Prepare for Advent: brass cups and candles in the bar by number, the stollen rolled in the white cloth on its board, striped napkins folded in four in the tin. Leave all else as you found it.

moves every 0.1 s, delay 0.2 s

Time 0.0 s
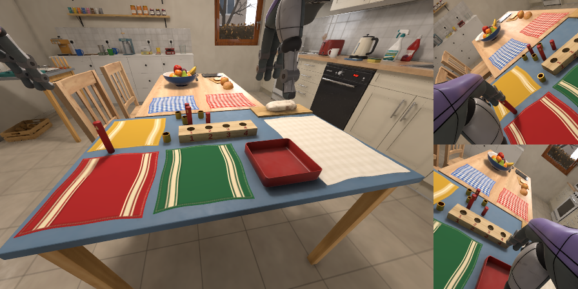C535 R523513315500600500496500600096t515488623i521606624m504606625r487607622e590499277 L420516309500600500504500400096t515512623i521394624m504394625r487393622e379515243

hold
B504501501
B514503504
B527506509
B541509514
B552511517
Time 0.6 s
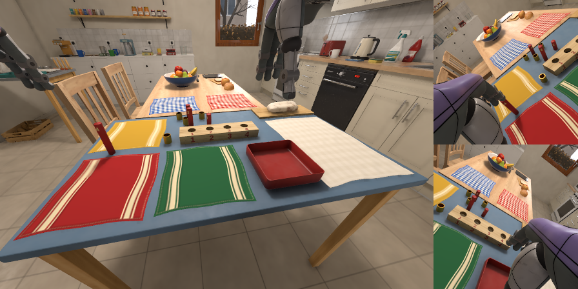C535 R522512320500600500494500600096t515488623i521606624m504606625r487607622e589499284 L419515312500600501506501400096t515512623i521394624m504394625r487393622e379514246

B559513519
B563514520
B563514521
B561514520
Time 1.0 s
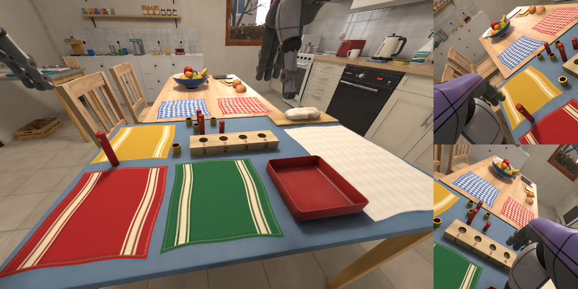C535 R520513322500600500492500600096t515488623i521606624m504606625r487607622e588499287 L417516312500600500508500400096t515512623i521394624m504394625r487393622e379515245

B554512518
B546510515
B533507511
B521505507
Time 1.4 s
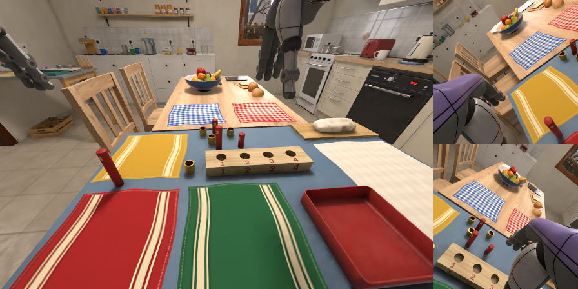C536 R520519320500600499494501600096t515488623i521606624m504606625r487607622e588505283 L417522313500600500506500400096t515512623i521394624m504394625r487393622e378521246

hold
hold
hold
hold
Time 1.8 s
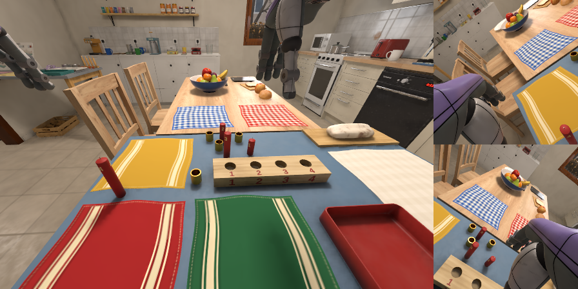C535 R523516320500600500495500600096t515488623i521606624m504606625r487607622e591502283 L420519313500600500505500400096t515512623i521394624m504394625r487393622e381518247

hold
hold
hold
hold
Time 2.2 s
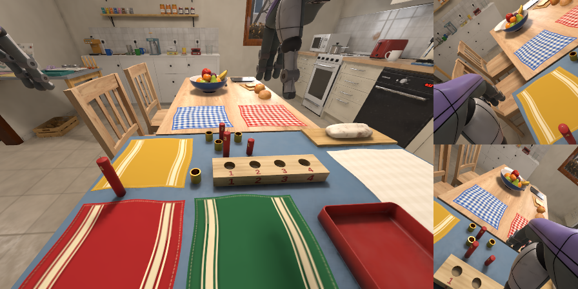C535 R524513316500600500495500600096t515488623i521606624m504606625r487607622e591499280 L421516309500600500505500400096t515512623i521394624m504394625r487393622e381515243

hold
Ri501500500m501500500r500484501
Ri502500500r500456492
Ri502500500m502500500r502438465
Rr503453448
Rr502479458
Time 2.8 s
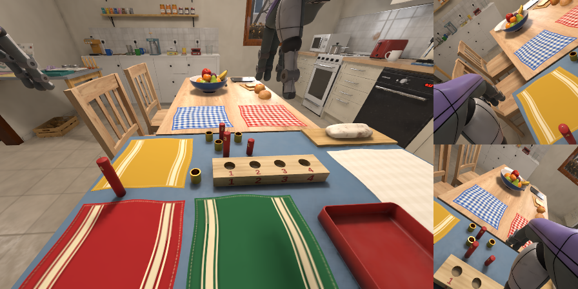C535 R524513317500600500495500600096t515488623i523605624m505606625r488560611e591499280 L421516309500600500505500400096t515512623i521394624m504394625r487393622e381515243

hold
Rr500499493
Rt500501500i500495501m500498500r500501496
R496503501t500507501i500490501m500493500
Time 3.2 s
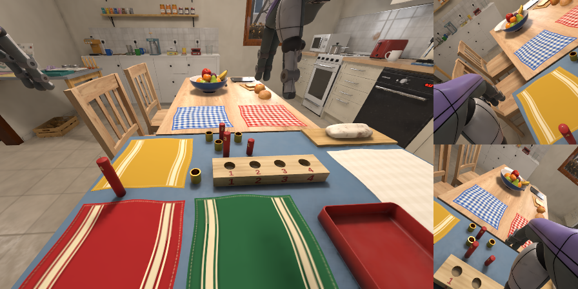C535 R524513317500600500495500600096t515488623i523606624m506606625r490539569e591499280 L421516309500600500505500400096t515512623i521394624m504394625r487393622e381515243

R492507502t500511501i501486501m500488500
R486513503t500514501i501488500m500488500
R481517504t500512500i500489500m500488500
R475522505t500512500i500489500m500488500
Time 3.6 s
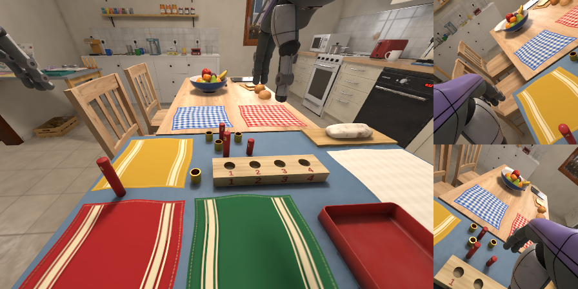C535 R520516317500600500495500600079t515499624i524591626m506595625r490540566e589500281 L421516309500600500505500400096t515512623i521394624m504394625r487393622e381515243

R470526506t500506500i500495500m500488500
R468527507t500506500i500496500m500495500
R468528507500499500500t500505500i500497500m500496500
R468528507
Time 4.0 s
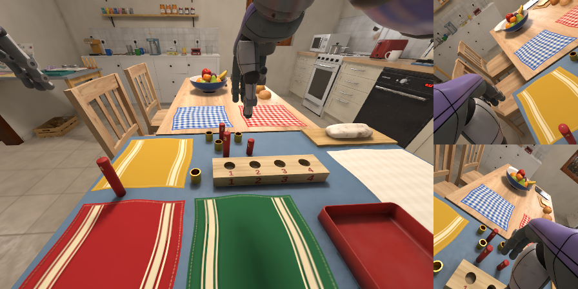C535 R509526320500600500495500600057t515509624i524582626m506582625r490540566e582502287 L421516309500600500505500400096t515512623i521394624m504394625r487393622e381515243

R468528507t500505500i500497500m500496500r500500499
R469529507t499500500i500500499m500499500
R470530506t500501500i500501500
R474532505i500501500
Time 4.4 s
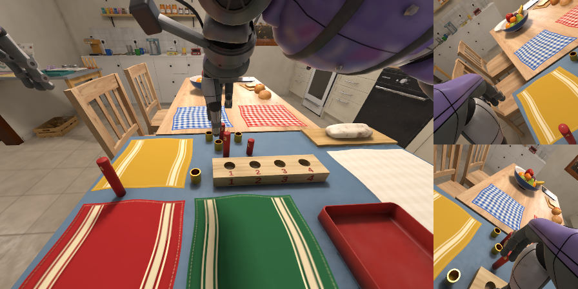C535 R496537322500600499494501600049t515515624i524578625m506579625r490540566e571506293 L421516309500600500505500400096t515512623i521394624m504394625r487393622e381515243

R478535504r500500501
R484537504
R489536503
R494531501
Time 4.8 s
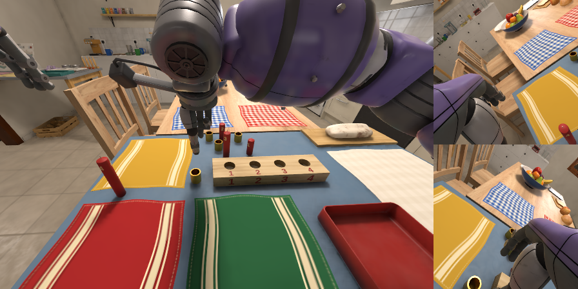C535 R487551324500600499494501600050t515515624i524579625m506579625r490540566e564513297 L421516309500600500505500400096t515512623i521394624m504394625r487393622e381515243

R497527500
R499520500
R500515500e501505501
R500508500e502501500
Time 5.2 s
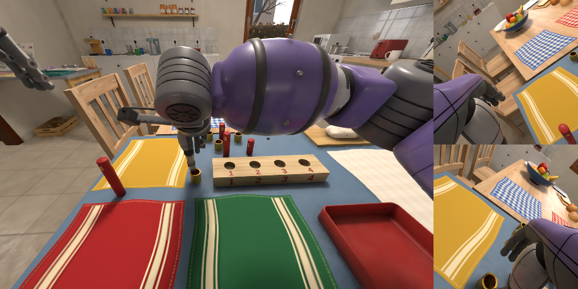C535 R485563324500600499494501600050t515515624i524579625m506579625r490540566e562518298 L421516309500600500505500400096t515512623i521394624m504394625r487393622e381515243

hold
hold
hold
R500503500t500502500i500498500m500498500
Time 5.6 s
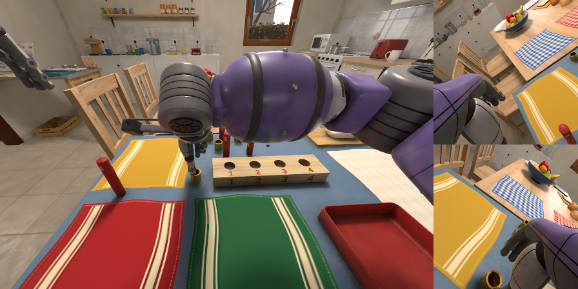C535 R485565324500600500494500600050t515515624i524579625m506579625r490540566e563519298 L421516309500600500505500400096t515512623i521394624m504394625r487393622e381515243

R501507500t500503500
R500512500t501514498i499493499m500493498r500500498
R500515500t500501500i500499500m500499500r500500499
R500515500t501511498i500494499m500494499r500500498
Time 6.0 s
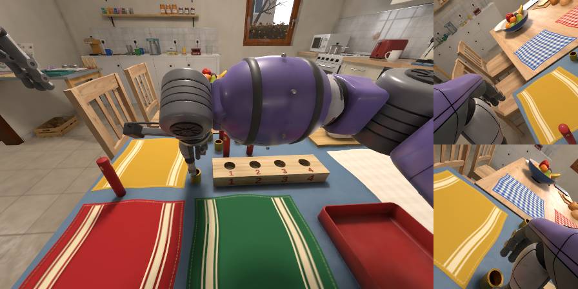C535 R485567325500600500494500600042t515519624i524576625m506576625r490540566e563520298 L421516309500600500505500400096t515512623i521394624m504394625r487393622e381515243

R500514500t499495501i500501501m500501501r500500501
R500510500
R500507500
R500504500
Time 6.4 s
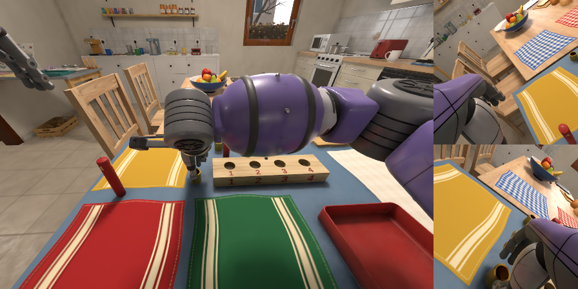C535 R485573325500600500494500600039t515521624i523575626m506575625r490540566e563523299 L421516309500600500505500400096t515512623i521394624m504394625r487393622e381515243

Rt500499500
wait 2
Rt500505500i500493500m500495500
hold
Rt500505500i500493500m500495500
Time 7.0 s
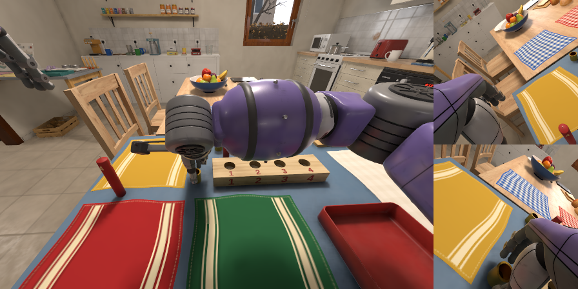C535 R485574324500600500494500600042t515518624i523575626m506575625r490540566e563524299 L421516309500600500505500400096t515512623i521394624m504394625r487393622e381515243

Rt500504500i500493500m500495500
Rt500504500i500493500m500495500
Rt500504500i500493499m500495500
Rt501500500i500498499m500495500
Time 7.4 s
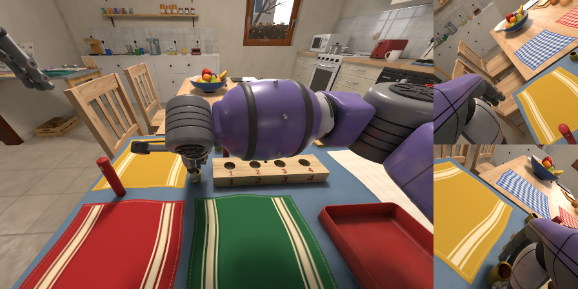C535 R485574325500600500494500600028t515524625i523566626m506568625r490540566e563524299 L421516309500600500505500400096t515512623i521394624m504394625r487393622e381515243

Rm500495500
Rt501507499i500496499m500499499
Rt501514497i499493499m500497498r500500497
Rt500516496i499493498
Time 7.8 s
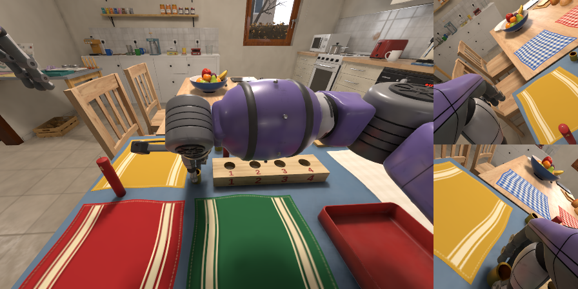C535 R485574325500600500494500600025t515523625i524563625m506564626r490540566e563524299 L421516309500600500505500400096t515512623i521394624m504394625r487393622e381515243

Ri499492498m500495498r500500497
Rm500494498r500500497
Rt502514497i499491498
Rr500500497
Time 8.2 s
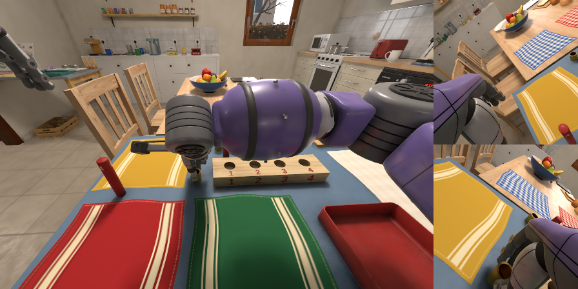C535 R485574325500600500494500600022t514527624i524563626m506565625r490541563e563524299 L421516309500600500505500400096t515512623i521394624m504394625r487393622e381515243

hold
Rr500501497
R500497500
R500493500
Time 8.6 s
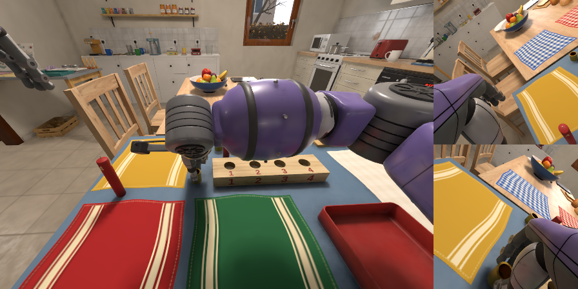C535 R485574325500600500494500600022t514526624i525562626m506565625r490541559e563524299 L421516309500600500505500400096t515512623i521394624m504394625r487393622e381515243

R500487500t503514496r500501498
R500481500
R502476501
R505471501
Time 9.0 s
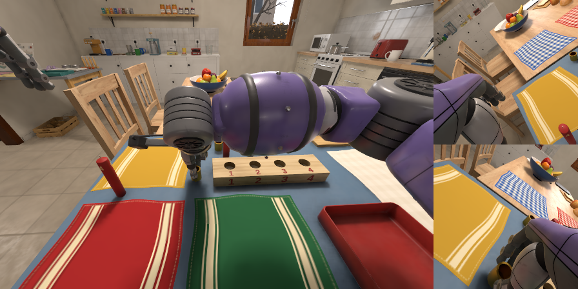C535 R485569324500600500494500600022t514526624i525562626m506565625r490542557e563521298 L421516309500600500505500400096t515512623i521394624m504394625r487393622e381515243

R512475503
R522485506
R529494508
R533498509
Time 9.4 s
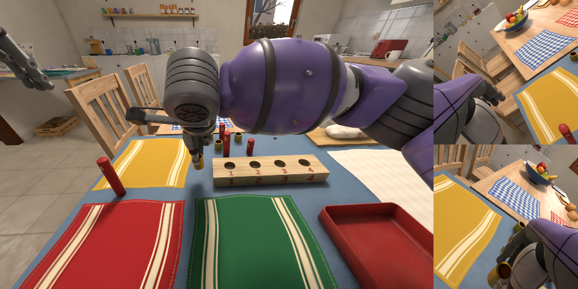C535 R490560326500600500494500600022t515526624i525562626m506565625r490542556e567517297 L421516309500600500505500400096t515512623i521394624m504394625r487393622e381515243

R532500508
R530500508
R526502507
R520506505
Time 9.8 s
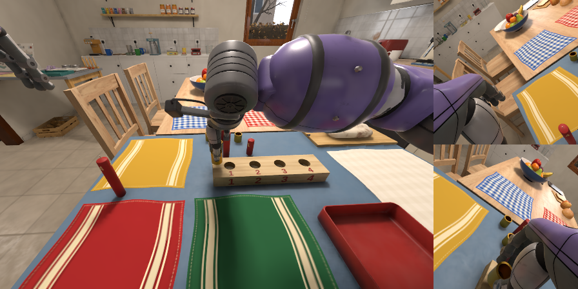C535 R503559329500600500494500600022t515526624i525562626m506565625r490542556e579518293 L421516309500600500505500400096t515512623i521394624m504394625r487393622e381515243

R513509503
R506509502
R502506501
hold
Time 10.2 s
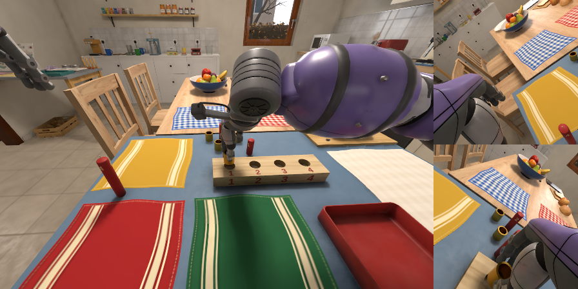C535 R509562331500600500494500600022t515526624i525562626m506565625r490542556e584520291 L421516309500600500505500400096t515512623i521394624m504394625r487393622e381515243

R500501500
hold
Rt503514497i498491497r500501499
R500501500501500500500
R501501500501500501500
R502503499501500502500
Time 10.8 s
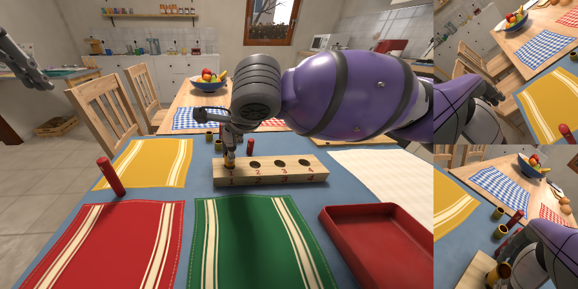C535 R509563331500600500494500600022t515526624i524562626m506565625r490543556e585521291 L421516309500600500505500400096t515512623i521394624m504394625r487393622e381515243

R501503499502500503500i498491497
R501504499502499503500t503515496m500494498
R501503499502500503500t503516496
hold
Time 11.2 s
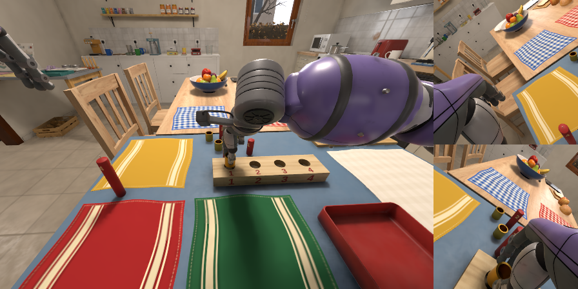C535 R509564331497600502494498600022t515526625i524562626m506564625r490543555e587522290 L421516309500600500505500400096t515512623i521394624m504394625r487393622e381515243

R500500500500500501500t502517496i498490497
R500500500
Rm500494497
Rm500493497
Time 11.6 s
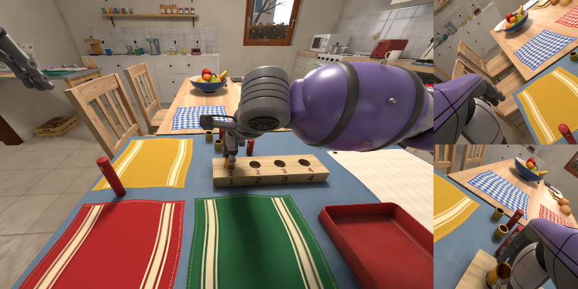C535 R509565331495600503494497600022t516526625i524562626m506564625r490543555e588523289 L421516309500600500505500400096t515512623i521394624m504394625r487393622e381515243

Rt502518495i498489496
hold
R500502500
R499504500t502519495
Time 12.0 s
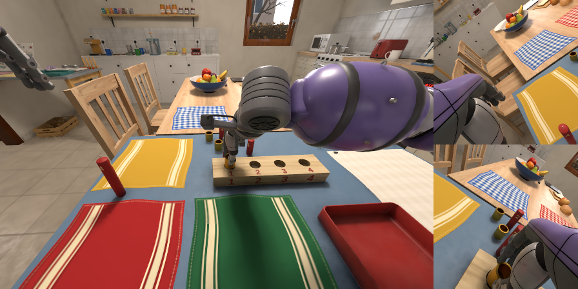C535 R509565331495600503494497600022t515526625i524562626m506564625r490543555e588523289 L421516309500600500505500400096t515512623i521394624m504394625r487393622e381515243

R499506500
R500507500
R500508499
R500508500
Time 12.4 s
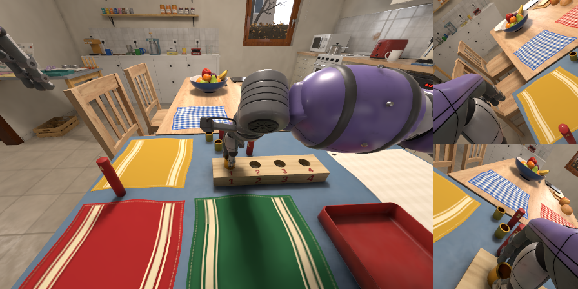C535 R509567331495600503494497600022t515526625i524562626m506564625r490543555e588524290 L421516309500600500505500400096t515512623i521394624m504394625r487393622e381515243

R500506500
hold
R500502500
hold
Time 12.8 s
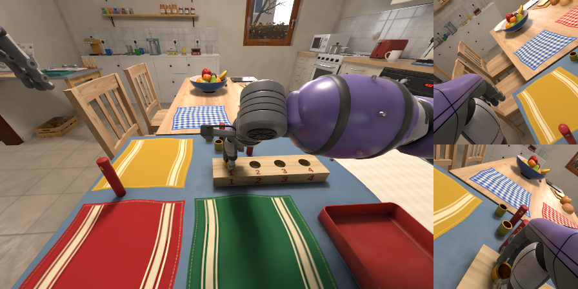C535 R509569331495600503494497600022t515526625i524562626m506564625r490543555e588526290 L421516309500600500505500400096t515512623i521394624m504394625r487393622e381515243

R500501500
hold
Rt501514497i499492498m500495498
Rt500505499i500497499m500498499
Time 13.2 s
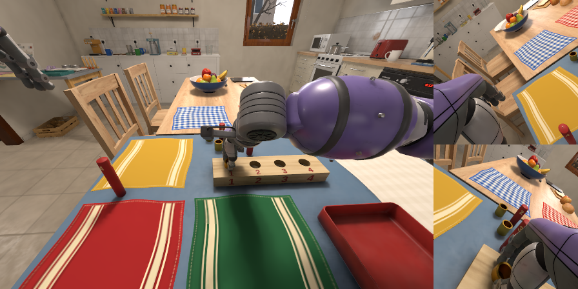C535 R509569331495600503494497600022t515526625i524562626m506564625r490543555e588526290 L421516309500600500505500400096t515512623i521394624m504394625r487393622e381515243

Rt500499500i500501500m500501500
Rt500499500m500501500
Rt500498500i499502500m500502500
Rt500498500i500502500m500502500
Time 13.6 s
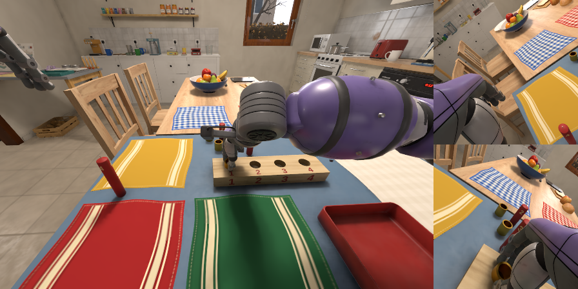C535 R509570331495600503494497600025t515524625i524564626m507566625r490543555e588526290 L421516309500600500505500400096t515512623i521394624m504394625r487393622e381515243

Rt501495500i500507500m500505500r500499502
Rt501493500i500509500m500506500r500499505
Ri500507500r500499506
Rr500499505
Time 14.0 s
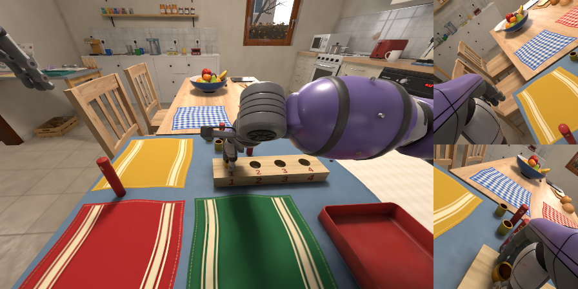C535 R509570330495600503494497600035t515521625i524570626m507571625r490542557e588526290 L421516309500600500505500400096t515512623i521394624m504394625r487393622e381515243

Rr500499505
Rr500499504
Ri500499499r500499503
Rt499500499
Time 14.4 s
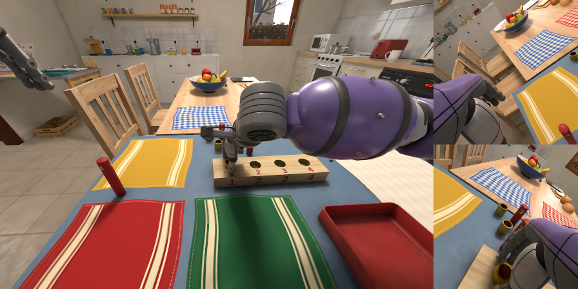C535 R509570330495600503494497600041t515517625i524573626m507573625r490541564e588526290 L421516309500600500505500400096t515512623i521394624m504394625r487393622e381515243

hold
R500499500t499501500
R500495500t500503500
R500489500
R501482500t500502500e501487498
R504478501
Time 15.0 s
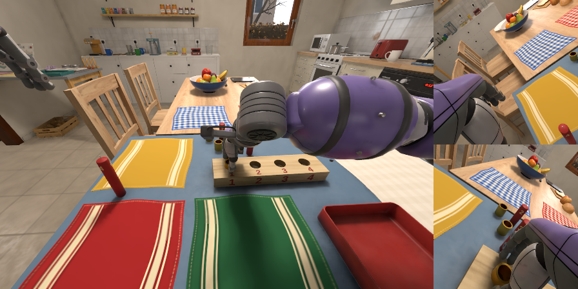C535 R509568330495600503494497600038t515519624i524572625m507573625r490540566e588525290 L421516309500600500505500400096t515512623i521394624m504394625r487393622e381515243

R513477504500500499500
R523480507499500498500
R531484510498500498500
R533487512498500498500
